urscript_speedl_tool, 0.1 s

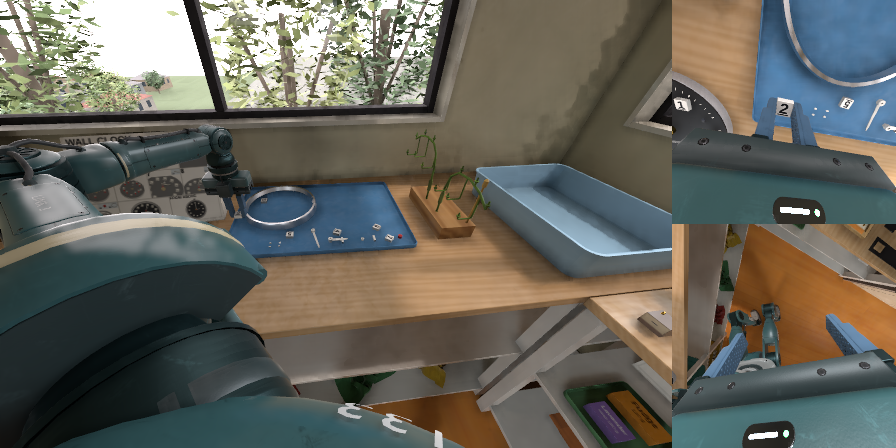R 447 85 -81, 0 100 0, 71 0 -71, 110. L -284 386 548, 0 100 1, 100 0 8, 21. Base. Head 45 38. Camera 488, 0 62 79, 100 0 0

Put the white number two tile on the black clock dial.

speedl(in_tool([0.000, 0.000, 0.000, 0.00, 0.00, 0.00]), a=5) # right
rq_move(0) # right
speedl(in_tool([-0.148, -0.213, -0.006, 0.00, 0.00, 0.00]), a=5) # left
rq_move(232) # left
set_base([0.000, 0.000, 0.00])
set_head([0.00, 0.00])
